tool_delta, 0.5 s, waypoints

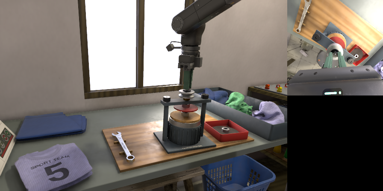R 176 173 754, 0 100 -1, 53 0 85, 17. Base. Camera 423, 0 28 96, 100 -2 0

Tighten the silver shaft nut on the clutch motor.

R500499500499500429514 B500500500
